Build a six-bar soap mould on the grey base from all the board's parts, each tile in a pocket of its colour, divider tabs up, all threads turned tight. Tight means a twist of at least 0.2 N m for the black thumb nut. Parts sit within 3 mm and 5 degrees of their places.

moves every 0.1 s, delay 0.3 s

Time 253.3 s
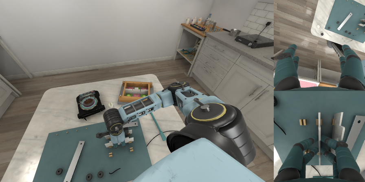C545 R475647304500600500477500597002t519492632i519509631m481509632r481491631e546585332 L378542223500600500585500553112t519566631i519434631m481434631r481566631e399522158 E457546

Rt500516492i500477488m500476487r500522487
hold
Ri500478488m500477487
hold
hold
R502488500
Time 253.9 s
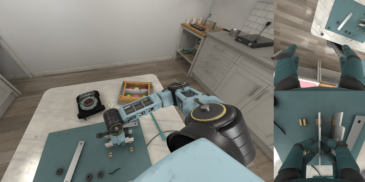C545 R475647304500600500477500597000t518493630i519508630m481507631r481493630e546585332 L378542223500600500585500553112t519566631i519434631m481434631r481566631e399522158 E457546

R502475501500501499500
R504457509500505498500
R506445519500511498500
R511446534500520498500
R516455547501528498500
R520469556501533499500
R521481560501535499500
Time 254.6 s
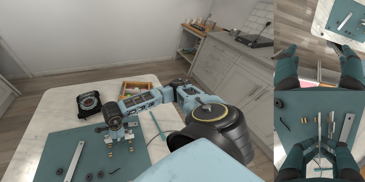C545 R476636306501600500482500598000t518494630i519508630m481507631r481493630e547581334 L378542223500600500585500553112t519566631i519434631m481434631r481566631e399522158 E457546

R521490561501535500500
R521496561501535500500
R521498561502535500500
R521499560502535500500
R520499561502535500500
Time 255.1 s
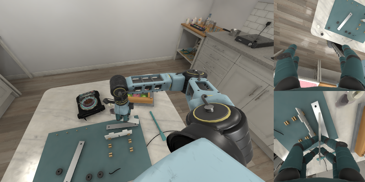C545 R483623328502600499526500597000t518494630i519508630m481507631r481493630e558571336 L378542222500600500585500553112t519566631i519434631m481434631r481566631e399522158 E457546

R521500561502535499500
R520500561502535500500
R520500560502535500500
R520500560502535500500
R520500560502535500500
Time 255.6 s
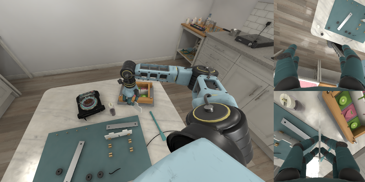C545 R491623354502600499569499572000t518494630i519508630m481507631r481493630e564567335 L378542223500600500585500553112t519566631i519434631m481434631r481566631e399522158 E457546

R520502560502535499500
R520505559502535499500
R518510554502532500500
R516514546502527500500
R511519531502518500500m500477486r500520488
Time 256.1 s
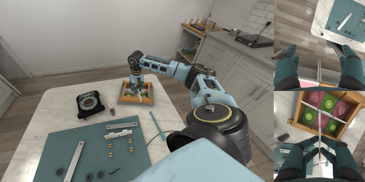C545 R499623379502600499596498529000t518494630i519508630m481507631r481493630e561567336 L378542222500600500585500553112t519566631i519434631m481434631r481566631e399522158 E457546

R506520516
R502515505
R500508500501501499500
hold
hold
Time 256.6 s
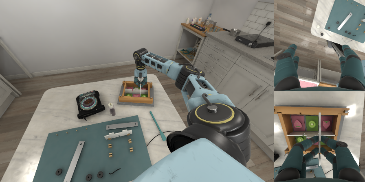C545 R505629396502600499600498494000t518494630i519508630m481507631r481493630e552569337 L378542222500600500585500553112t519566631i519434631m481434631r481566631e399522158 E457546

hold
hold
hold
R500499498
hold
R500499498
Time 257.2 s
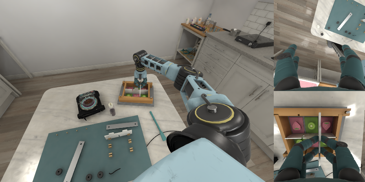C545 R505631397503600500600497494000t518494630i519508630m481507631r481493630e551570337 L378542222500600500585500553112t519566631i519434631m481434631r481566631e399522158 E457546

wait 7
R502501499
R502503499501499500500
R502504499
R502504499
R501505499
R501506499
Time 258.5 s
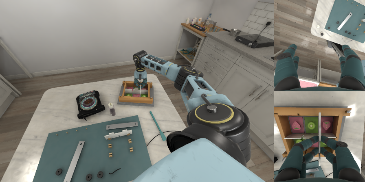C545 R505632397503600500600497494000t518494630i519508630m481507631r481493630e552570337 L378542222500600500585500553112t519566631i519434631m481434631r481566631e399522158 E457546

hold
hold
hold
Rt500516492r501520490
hold
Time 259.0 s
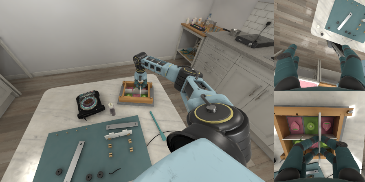C545 R505634397503600500600497494000t518494630i519508630m481507631r481493630e552571337 L378542222500600500585500553112t519566631i519434631m481434631r481566631e399522158 E457546

hold
R501503499
R501507499
R501511498
R501512498
R500511499
R500509499
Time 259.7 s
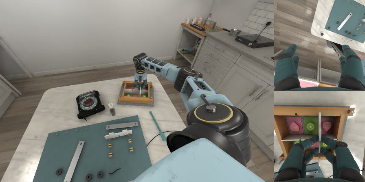C545 R505636397503600500600497494000t518494630i519508630m481507631r481493631e551571337 L378542222500600500585500553112t519566631i519434631m481434631r481566631e399522158 E457546

R501506499
hold
hold
hold
hold
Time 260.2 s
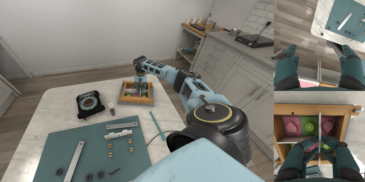C545 R505640397503600500600497494000t518494630i519508630m481507631r481493631e550573337 L378542222500600500585500553112t519566631i519434631m481434631r481566631e399522158 E457546

R501504499
R501508499
R500511499
R500511499
R501508499
hold
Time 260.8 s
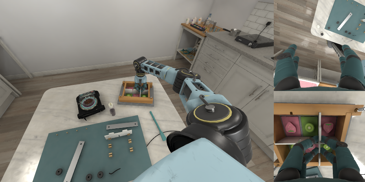C545 R505642397503600500600497494000t518494630i519508630m481507631r481493631e550573336 L378542222500600500585500553112t519566631i519434631m481434631r481566631e399522158 E457546

hold
hold
hold
Rt500512494i501483491m501482490r501515492
Rt500504498i500494497m500494497r500505497
Rt500499500i500501500m500501500r500499500
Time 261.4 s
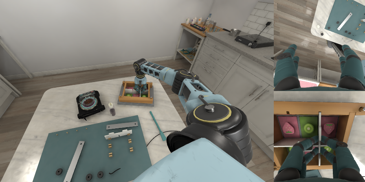C545 R505644397503600500600497494000t519493631i519509631m481508631r481492630e549575336 L378542222500600500585500553112t519566631i519434631m481434631r481566631e399522158 E457546

Rt500497500i500503500m500503500r500497500
Rt500495500i500505500m500505500r500495500
hold
Rt500497500i500502500
R500499499t500498500i500501500
Rm500501500
hold
Rm500501500
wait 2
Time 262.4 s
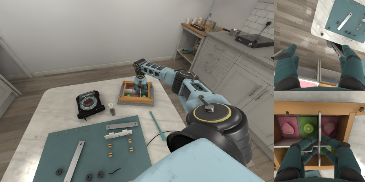C545 R505645397503600500600497494011t519487631i519513631m481513631r481487631e549575336 L378542222500600500585500553112t519566631i519434631m481434631r481566631e399522158 E457546

R501488499500500501500t500498500i500502500m500502500r500498500
R500476497500499501500
R496463488500493502500
R492458475499485502500
R486465460499475502500
R482477449499468501500
R479488442499463501500
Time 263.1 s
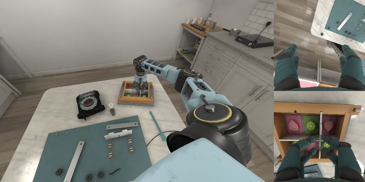C545 R504637395501600501600499498014t519485631i519515631m481515631r481485631e552572336 L378542222500600500585500553112t519566631i519434631m481434631r481566631e399522158 E457546

R478494440499462500500
R477498439499461500500
R477500439499461500500
R477500439498461500500
R478500439498461500500
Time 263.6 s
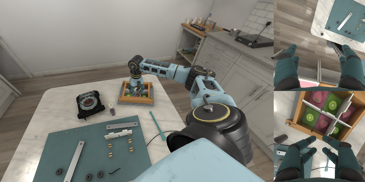C545 R496629374500600501590499543015t519485631i519515631m481516631r481485631e562569335 L378542222500600500585500553112t519566631i519434631m481434631r481566631e399522158 E457546

R478500439499461500500
R477500439499461500500
R477500439499461500500
R477501439499461500500
R477502440499461500500
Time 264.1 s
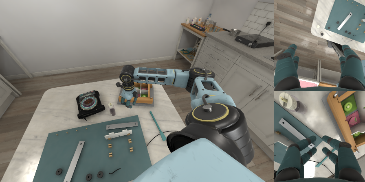C545 R486629350500600501554499584015t519485631i519515631m481516631r481485631e562570334 L378542222500600500585500553112t519566631i519434631m481434631r481566631e399522158 E457546

R478504441499462500500
R480508445499465500500
R482512452499470500500
R488516467500479500500
R494518481500488501500
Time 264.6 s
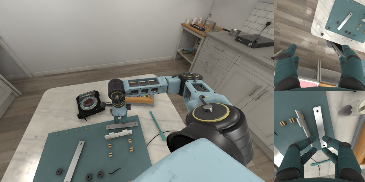C545 R477630325500600501501499600015t519485631i519515631m481516631r481485631e554575335 L378542223500600500585500553112t519566631i519434631m481434631r481566631e399522158 E457546

R498514491
hold
hold
hold
R501500500500500500500
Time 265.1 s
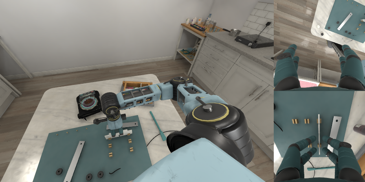C545 R472636314500600500477500597015t519485631i519515631m481516631r481485631e547580334 L378542223500600500585500553112t519566631i519434631m481434631r481566631e400522158 E457546

hold
R501503500
R502510500
R502518500
R502524500
R501525500
R501521500
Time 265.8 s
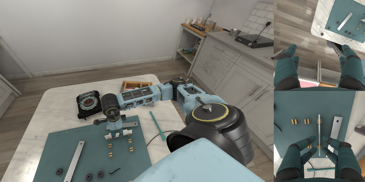C545 R472637314500600500477500597015t519485631i519515631m481516631r481485631e546581334 L378542223500600500585500553112t519566631i519434631m481434631r481566631e399522158 E457546

R501515500
hold
R501503499
hold
hold
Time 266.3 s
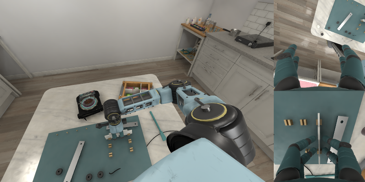C545 R472646315500600500477500597015t519485631i519515631m481516631r481485631e546584333 L378542223500600500585500553112t519566631i519434631m481434631r481566631e399522158 E457546

Rt500504500i500496500m500496500r500504500
hold
Rt500504500i500496500m500496500
Rt500504500i500496500m500496500r500504500
Rt500504500i500496500m500496500r500504500
Rt500504500i500496500m500496500r500504500
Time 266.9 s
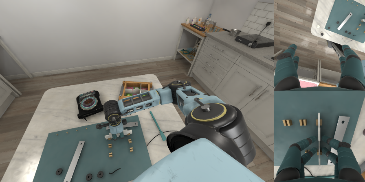C545 R472647315500600500477500597010t519487631i519513631m481513631r481487631e546584333 L378542223500600500585500553112t519566631i519434631m481434631r481566631e399522158 E457546

Rt500504500i500496500m500495500r500504500
Rt500501500i500499500m500499500r500501500
Rt500506497i500490495m500490495r500509496
Rt500512494i500481490m500482490r500518491
Rt500515492i500477487m500477487r500522487
hold
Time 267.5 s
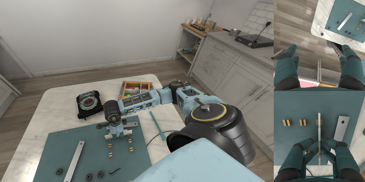C545 R472647315500600500477500597000t519492631i519508631m481508631r481492631e546584333 L378542223500600500585500553112t519566631i519434631m481434631r481566631e399522158 E457546

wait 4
R502500500
hold
hold
hold
R501489500
R501476501
R501456504500502500500
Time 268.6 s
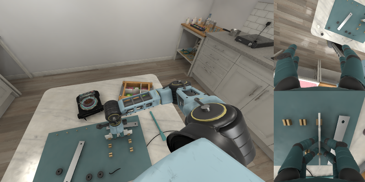C545 R473647315500600500477500597000t519493630i519508630m481507631r481493630e547584333 L378542223500600500585500553112t519566631i519434631m481434631r481566631e399522158 E457546

R503441509499506499500
R506434521499514499500
R509435533500522499500
R511446546500530499500
R513460554500535499500
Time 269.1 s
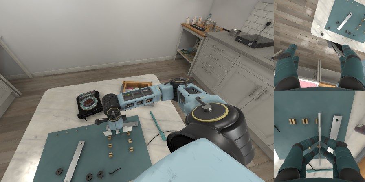C545 R473636316500600500479500598000t519493630i519508630m481507631r481493630e547580335 L378542223500600500585500553112t519566631i519434631m481434631r481566631e399522158 E457546

R514475558500538500500
R514486559500538500500
R514494560501539500500
R514497560501539500500
R514499560501539499500
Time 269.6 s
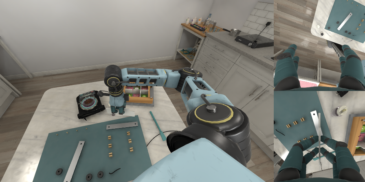C545 R477615334500600499520500598000t519493630i519508630m481507631r481493630e552571337 L378542223500600500585500553112t519566631i519434631m481434631r481566631e399522158 E457546

R514499560501539500500
R514500560501538500500
R514501559502539500500
R514502559502539499500
R514505559502539499500
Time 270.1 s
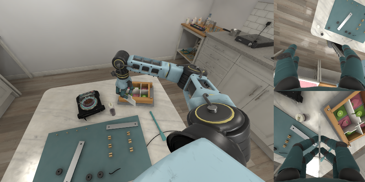C545 R482614359501600499569501573000t519493630i519508630m481507631r481493630e554568337 L378542222500600500585500553112t519566631i519434631m481434631r481566631e399522158 E457546

R514512559501538499500
R514519558501537500500
R512531548502531500500
R509539535502524499500
R506538520502514499500
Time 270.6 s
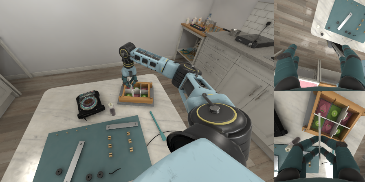C545 R487615384500600499597500525000t519493630i519508630m481507631r481493630e548568339 L378542222500600500585500553112t519566631i519434631m481434631r481566631e399522158 E457546

R503531509
R501519502
hold
R501503499
hold
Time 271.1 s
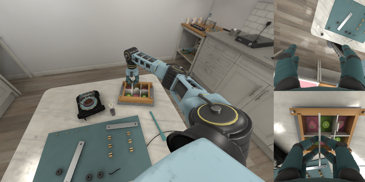C545 R491629398501600498600499493000t519493630i519508630m481507631r481493630e538570338 L378542222500600500585500553112t519566631i519434631m481434631r481566631e399522158 E457546

hold
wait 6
R500501498
R500502497500501500500
R500503497
R501504498
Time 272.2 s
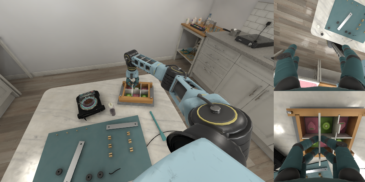C545 R491631398501600500600499493000t519493630i519508630m481507631r481493630e538571338 L378542222500600500585500553112t519566631i519434631m481434631r481566631e399522158 E457546

R501505499
R501506499
hold
R501502498
hold
